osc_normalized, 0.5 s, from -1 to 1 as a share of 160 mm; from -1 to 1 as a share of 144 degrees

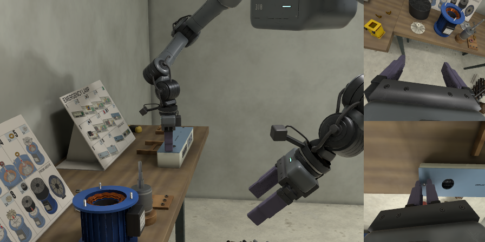R 295 -319 896, 0 0 -100, -40 -92 0, 15. L 466 464 1012, 54 -48 -69, -58 -81 11, 94. Base. Camera 974 1170 1383, -43 -87 -23, -90 45 -2

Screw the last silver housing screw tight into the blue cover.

[-0.002, 0.000, -0.002, -0.001, 0.000, 0.445, 0.68, 0.000, 0.000, 0.000, 0.000, 0.000, 0.000, -1.00, 0.000, 0.000, 0.000]
